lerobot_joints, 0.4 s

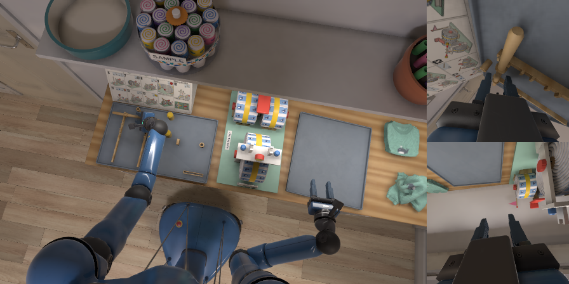R joints 59 -7 134 48 -86 132, 411 -449 302, 87 -1 -50, -3 100 -7, 46. L joints 2 20 59 -48 -63 -65, 612 379 47, 31 67 -67, -91 0 -42, 30. Torso joints 837. Base. Camera 276 -62 1312, 22 4 -98, 18 -98 0
{"right_j1.pos": 59.1, "right_j2.pos": -7.5, "right_j3.pos": 133.6, "right_j4.pos": 47.6, "right_j5.pos": -85.7, "right_j6.pos": 131.7, "right_grip.pos": 49, "left_j1.pos": 1.7, "left_j2.pos": 19.8, "left_j3.pos": 59.4, "left_j4.pos": -48.1, "left_j5.pos": -63.2, "left_j6.pos": -65.4, "left_grip.pos": 32, "t1.pos": 836.8, "forward.pos": 0.0, "left.pos": 0.0, "turn_left.pos": 0.0}

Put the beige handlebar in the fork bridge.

{"right_j1.pos": 59.2, "right_j2.pos": -7.5, "right_j3.pos": 133.6, "right_j4.pos": 47.7, "right_j5.pos": -85.7, "right_j6.pos": 131.6, "right_grip.pos": 49, "left_j1.pos": 3.1, "left_j2.pos": 21.6, "left_j3.pos": 54.7, "left_j4.pos": -49.2, "left_j5.pos": -60.3, "left_j6.pos": -63.8, "left_grip.pos": 0, "t1.pos": 836.8, "forward.pos": 0.0, "left.pos": -0.1, "turn_left.pos": 0.0}
